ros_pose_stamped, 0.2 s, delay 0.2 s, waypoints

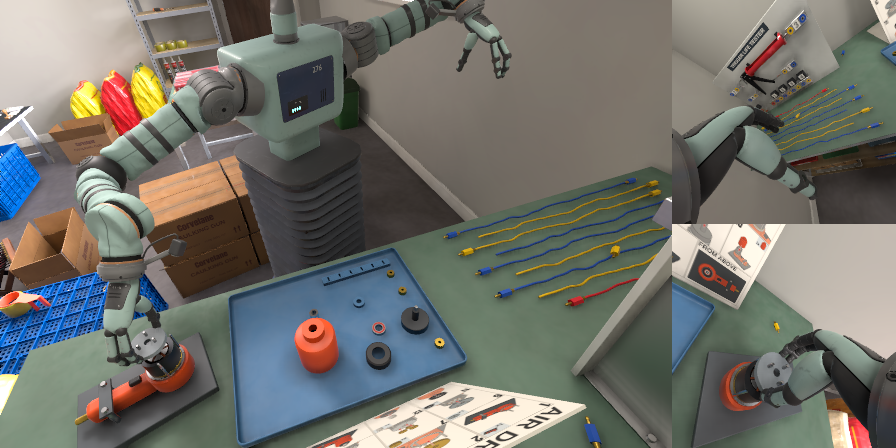R 378 -613 141, 0 0 -100, 64 -77 0, 49, tips 13 9 105, 19 71 105, 5 71 105. L 455 233 362, 0 0 -100, -100 0 0, 81, tips 13 10 103, 18 -89 104, 3 -90 105. Base. Camera 846 -544 609, -61 47 -64, 67 73 -10
right_pose: {position: {x: 0.3776, y: -0.6133, z: 0.1407}, orientation: {x: 0.940, y: 0.342, z: 0.001, w: 0.001}}
right_gripper: {position: 0.0493}
right_thumb: {thumb_x: 0.0129, thumb_y: 0.0094, thumb_z: 0.1047}
right_index: {index_x: 0.0194, index_y: 0.0713, index_z: 0.1051}
right_middle: {middle_x: 0.0055, middle_y: 0.0712, middle_z: 0.1050}
left_pose: {position: {x: 0.4550, y: 0.2330, z: 0.3624}, orientation: {x: -0.708, y: 0.707, z: 0.001, w: 0.000}}
left_gripper: {position: 0.0806}
left_thumb: {thumb_x: 0.0127, thumb_y: 0.0103, thumb_z: 0.1033}
left_index: {index_x: 0.0178, index_y: -0.0891, index_z: 0.1043}
left_middle: {middle_x: 0.0034, middle_y: -0.0895, middle_z: 0.1052}
base: {forward: 0.0000, left: 0.0000, turn_left: 0.000}

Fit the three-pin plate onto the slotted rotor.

right_gripper: {position: 0.0343}
right_thumb: {thumb_x: 0.0131, thumb_y: 0.0198, thumb_z: 0.1038}
right_index: {index_x: 0.0191, index_y: 0.0666, index_z: 0.1049}
right_middle: {middle_x: 0.0054, middle_y: 0.0654, middle_z: 0.1042}
left_pose: {position: {x: 0.4551, y: 0.2336, z: 0.3622}, orientation: {x: -0.707, y: 0.707, z: 0.000, w: -0.001}}
base: {forward: 0.0002, left: 0.0008, turn_left: 0.000}
